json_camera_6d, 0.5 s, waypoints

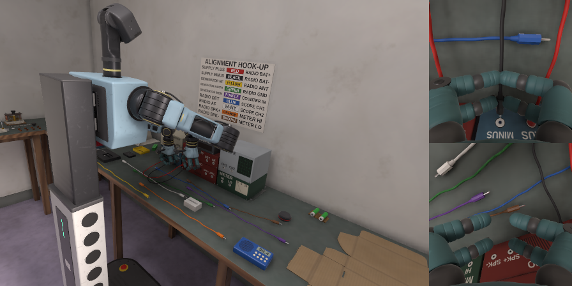R -129 142 1206, -10 94 32, -44 -33 84, 20, tips 19 -18 109, 19 18 109, -19 18 109, -19 -17 109. L -273 134 1375, -7 93 36, -78 -28 56, 0, tips 19 5 107, 19 -6 107, -19 -11 107, -19 10 107. Base. Camera 1403, 10 -94 -32
{"right": {"position": [-0.129, 0.142, 1.206], "rotation": [-0.893, 0.058, -0.447, -0.440, -0.329, 0.835], "gripper": 0.020, "thumb": [0.019, -0.018, 0.109], "index": [0.019, 0.018, 0.109], "middle": [-0.019, 0.018, 0.109], "ring": [-0.019, -0.017, 0.109]}, "left": {"position": [-0.273, 0.134, 1.375], "rotation": [-0.623, 0.240, -0.745, -0.779, -0.276, 0.562], "gripper": 0.000, "thumb": [0.019, 0.005, 0.107], "index": [0.019, -0.006, 0.107], "middle": [-0.019, -0.011, 0.107], "ring": [-0.019, 0.010, 0.107]}, "base": [0.000, 0.000, 0.000]}

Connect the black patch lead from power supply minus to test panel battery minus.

{"right": {"position": [-0.129, 0.142, 1.206], "rotation": [-0.892, 0.059, -0.448, -0.441, -0.329, 0.835], "gripper": 0.020, "thumb": [0.019, -0.018, 0.109], "index": [0.019, 0.018, 0.109], "middle": [-0.019, 0.018, 0.109], "ring": [-0.019, -0.017, 0.109]}, "left": {"position": [-0.265, 0.130, 1.387], "rotation": [-0.622, 0.240, -0.745, -0.779, -0.276, 0.562], "gripper": 0.000, "thumb": [0.019, -0.005, 0.099], "index": [0.019, 0.008, 0.095], "middle": [-0.019, 0.004, 0.095], "ring": [-0.019, -0.005, 0.095]}, "base": [0.000, 0.000, 0.000]}
